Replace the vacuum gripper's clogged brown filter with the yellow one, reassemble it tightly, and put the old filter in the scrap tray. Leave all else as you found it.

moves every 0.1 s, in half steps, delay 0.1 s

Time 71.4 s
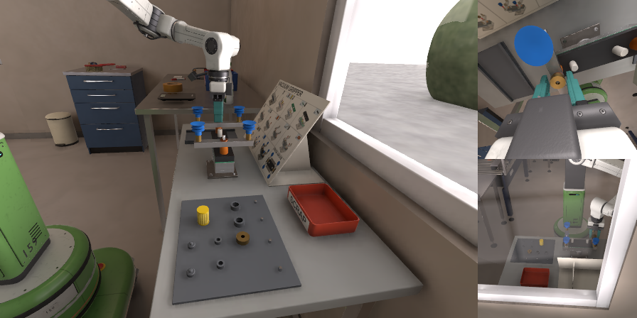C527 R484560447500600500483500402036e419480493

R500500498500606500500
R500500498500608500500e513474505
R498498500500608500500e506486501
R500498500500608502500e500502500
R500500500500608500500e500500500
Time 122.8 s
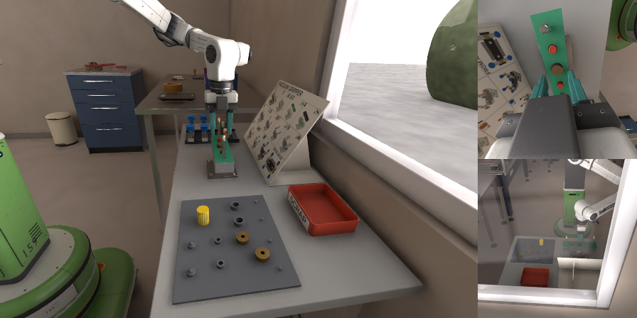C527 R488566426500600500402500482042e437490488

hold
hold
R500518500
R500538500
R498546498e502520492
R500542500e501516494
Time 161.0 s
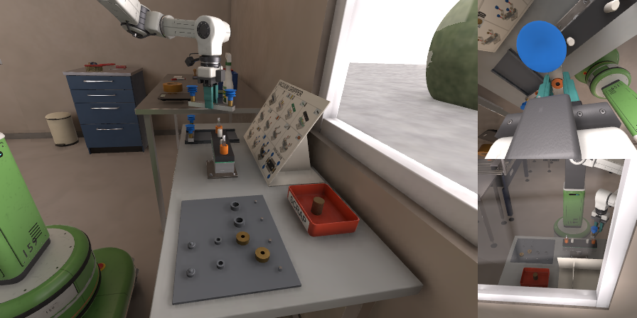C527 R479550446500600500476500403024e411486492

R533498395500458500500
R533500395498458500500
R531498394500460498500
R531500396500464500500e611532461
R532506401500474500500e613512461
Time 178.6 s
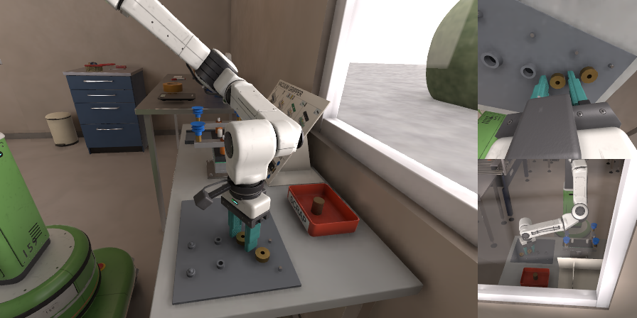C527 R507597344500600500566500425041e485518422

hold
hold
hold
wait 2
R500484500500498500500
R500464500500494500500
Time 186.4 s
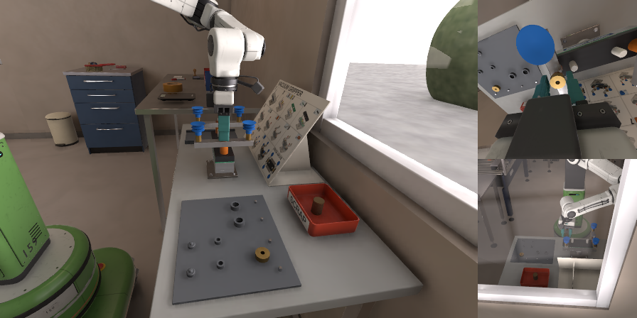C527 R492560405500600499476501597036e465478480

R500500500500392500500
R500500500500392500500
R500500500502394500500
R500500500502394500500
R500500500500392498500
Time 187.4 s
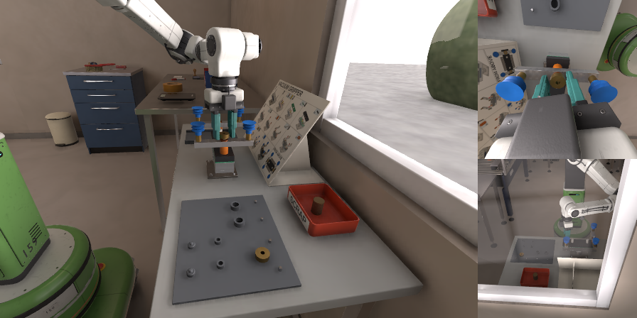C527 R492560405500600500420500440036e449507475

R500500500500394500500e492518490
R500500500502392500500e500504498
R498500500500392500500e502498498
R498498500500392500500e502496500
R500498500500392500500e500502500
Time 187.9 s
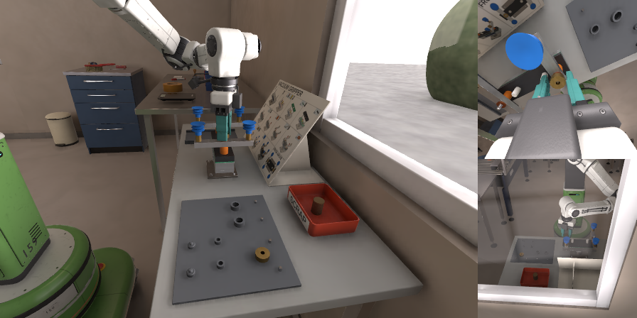C527 R492560405500600500505500400036e448509474

R500500498500392500500e500504498
R500500500500394500500e500500500
R498500500500394500500e502496502
R500500500498392500500e496502501
R500498500498392500500e496504499
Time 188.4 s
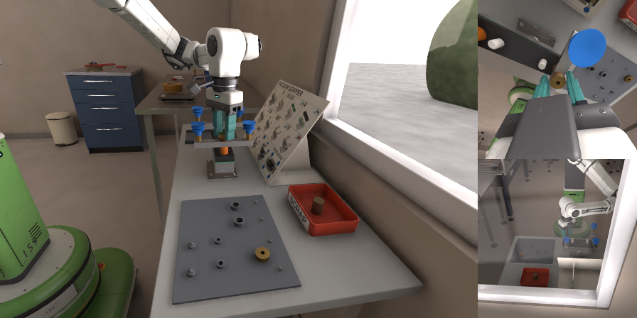C527 R492560405500600500585500448036e448509474

R500498500500392500500e500500500
R500500500500400500500e495510495
R500500500500436500500
R498498500500474500500
hold
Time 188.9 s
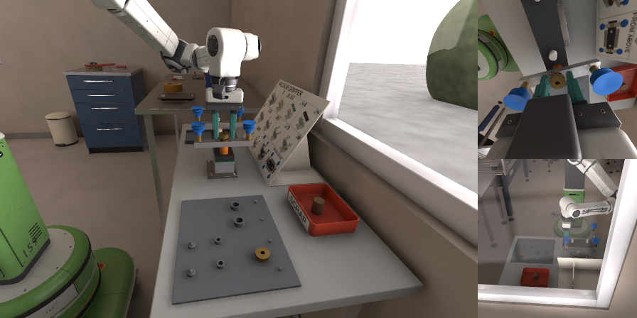C527 R492560405499600500599501514036e446512473

R500500500500502498464
hold
R500500500500500500500
hold
hold
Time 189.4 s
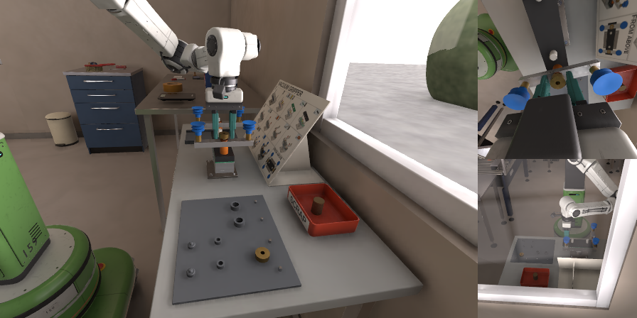C527 R492560405500600500599500514029e446512473

hold
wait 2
R500498500500544500500
R500500498500588500500e530448521
R500500500500606500500
R500500500500608500500
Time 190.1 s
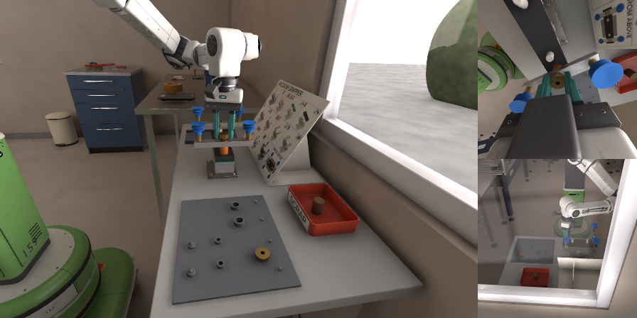C527 R492560405500600500596500474029e451504477

R498500500502608500500e535442516
R498500500502608500500
R498500500500608500500e535440510
R498500500500608500500
R498500500502608500500
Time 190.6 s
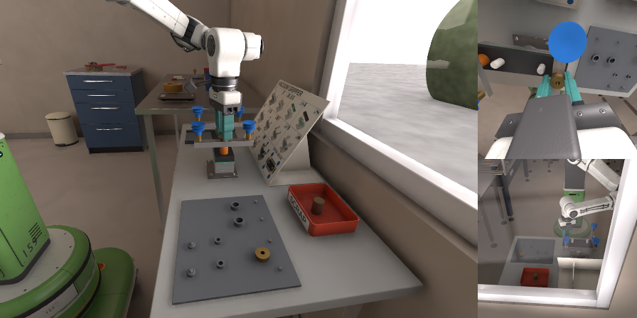C527 R492560405500600500531500405029e459488480

R498500500502608500500
R498500500502606500500e531448497
R498500500502608500500
R498500502502608500500
R498500502502608500500e531448490
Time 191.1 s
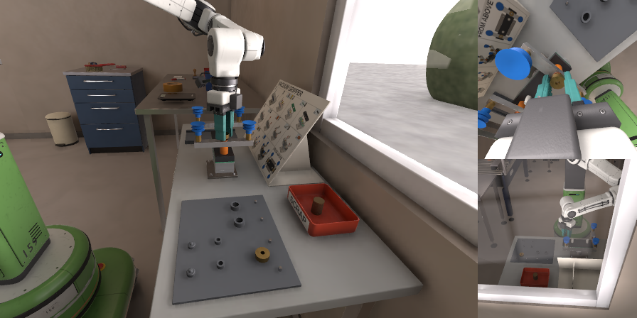C527 R492560405500600500439500421029e467476479

R498500502502608500500
R500500502502608500500
R500500502502608500500e509488496
R500500502500608498500e496506501
R500500502500608498500e496506501
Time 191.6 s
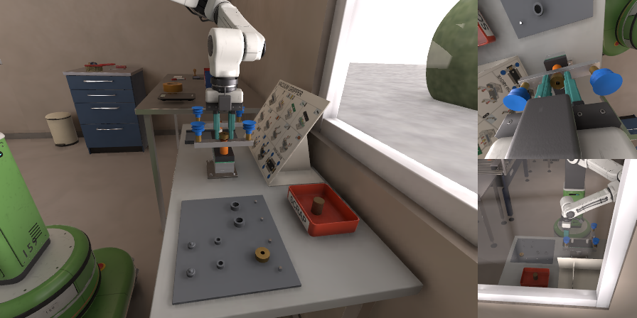C527 R492560405500600500400500507029e471469478

R500500502500608500500e500500498
R500500502500606500500e500498500
R502500502500606498500e498502500
R502500500500608498500e500498502
R502498500500608498500e500500498
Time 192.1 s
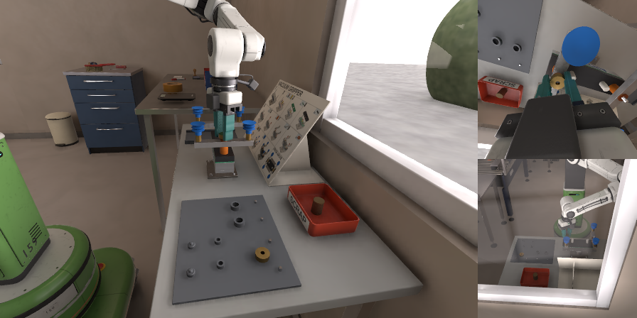C527 R492560405500600500450500587029e471468478

R502498500500608500500e500500500
R502498500500608500500e495508503
R502500500500608498500e500500500
R502498500500600498510e502494498
R502498500500564500507
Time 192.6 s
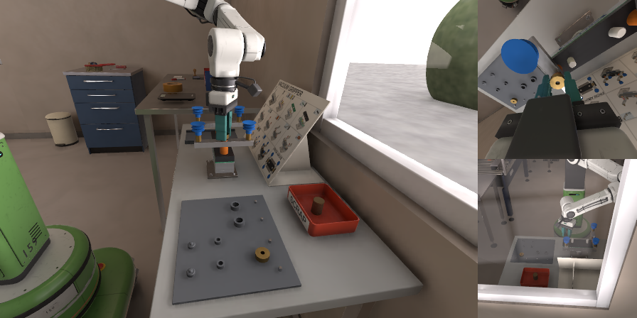C527 R492560405500600500544500590029e471468477

R502498500500526500500
hold
R498500500500492500500
R498500500500454500500
R500500500500416498500
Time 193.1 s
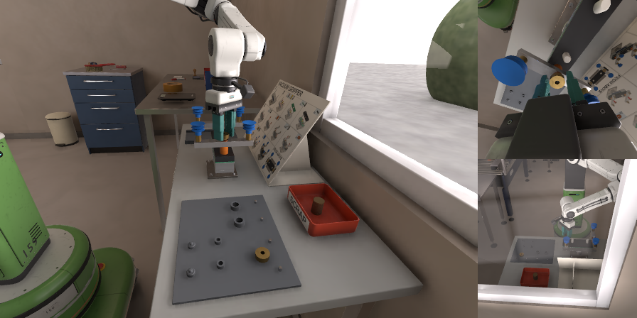C527 R492560405499600500556500583036e471469478

R500500498500396498500
R500500498500394500500
R500500500500392500500
R500500500500392500500
R498500500500392500500
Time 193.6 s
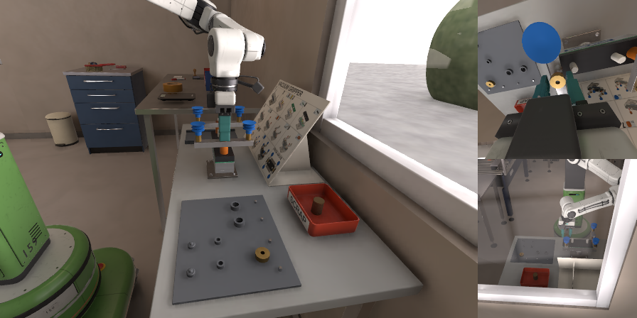C527 R492560405500600500467500594036e463482480

R500498500500392498500
R500498500500394498500
R500500500500394500500
R500500500500392500500
R500500500500392500500
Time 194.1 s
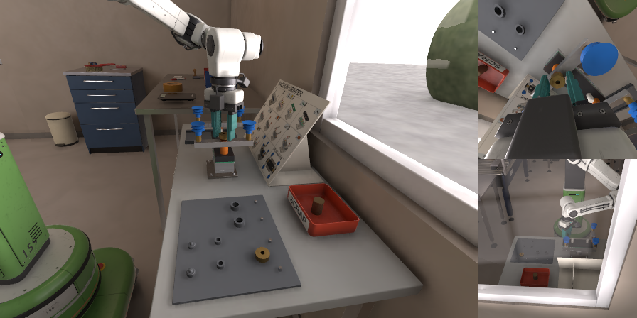C527 R492560405500600499403500525036e455496479

R498500500500392500500
R500500500500392500500
R500500500500392500500
R500500500500394500500e487530487
R500500500502394500500e503504497
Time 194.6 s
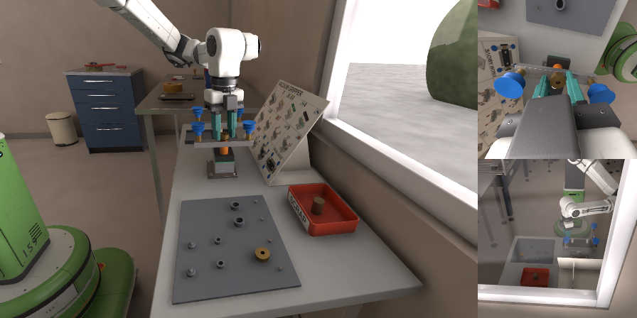C527 R492560405500600499426500433036e447510474

R498500500500394500500e502500498
R498500498500392500500e502498500
R500500500500392500500e503494503
R500498500500392500500e505492503
R500498500500392500500e503496503
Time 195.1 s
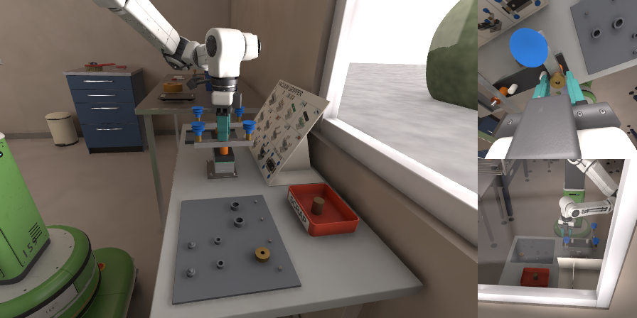C527 R492560405500600501514500401036e448509474

R500500500500392500500e500502500
R500500500500392500500e496504499
R500500500498392500500e500498500
R500500500500392500500e502496502
R500500500500392500500e495510497
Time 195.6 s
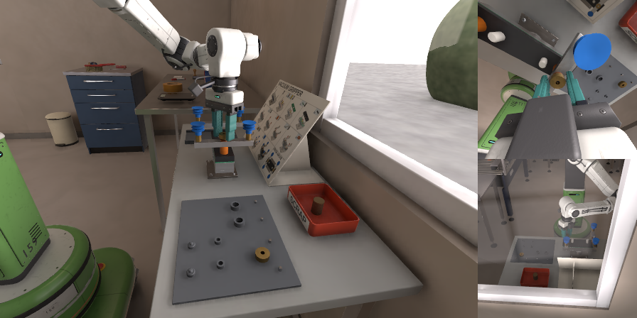C527 R492560405500600500590500457036e448509474

R500498500500400498500
R498498500500436498500
R498500500500476500500
R500500500
R500500500500500500464
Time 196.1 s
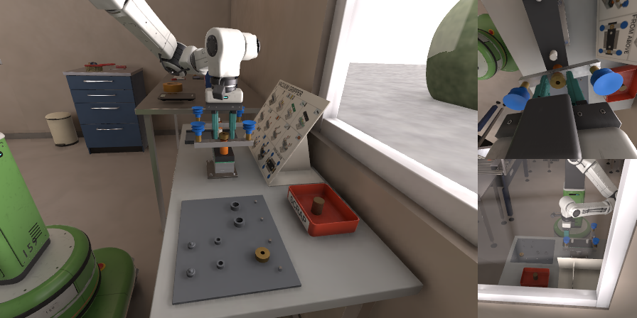C527 R492560405500600500599500514036e445514472

hold
hold
hold
hold
hold
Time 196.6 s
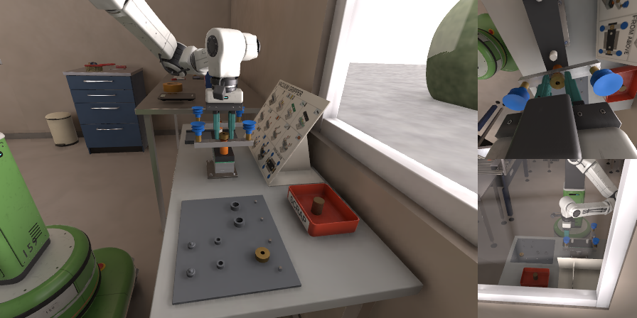C527 R492560405500600500599500514029e445514472

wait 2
R500500498500544500500e517470516
R500500498500588500500
R500500500500608500500
R500500500500608500500e536438522
R498500500500608500500
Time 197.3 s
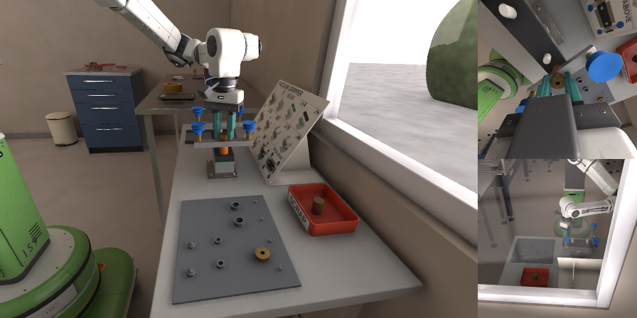C527 R492560405500600500589500455029e452502477

R498500500500606500500
R498500500500608500500e533442509
R498500500502608500500
R498500500502608500500
R498500500502608500500
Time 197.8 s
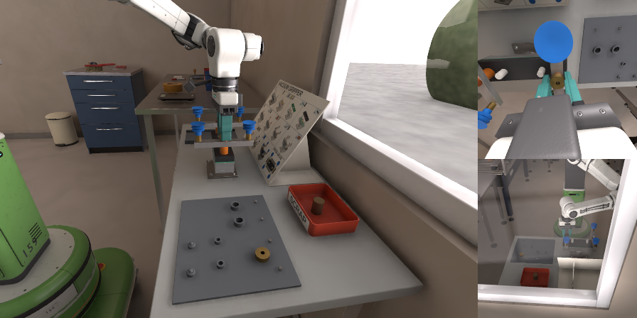C527 R492560405500600500512500401029e460487480

R498500500502608500500e535444498
R498500502502608500500
R498500502502608500500
R498500502502608500500
R498500502502606500500e531448490
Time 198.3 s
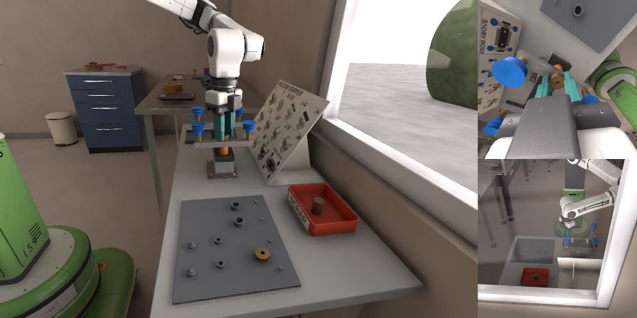C527 R492560405500600500424500435029e468474479

R500500502502606500500
R500500502502608498500e511482494
R500500502500608498500
R500500502500608500500e497500503
R500500502500608498500e500496500
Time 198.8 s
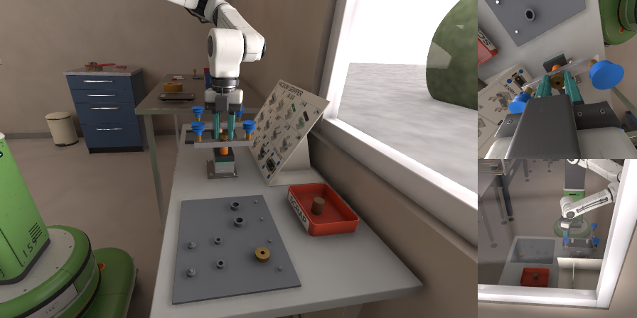C527 R492560405500600500404500526029e471468477

R500500502500608498500e496506501
R502500502500608498500e498500502
R502500502500608500500e495506503
R502498500500608500500e500500500
R502498500500608498500e498502502
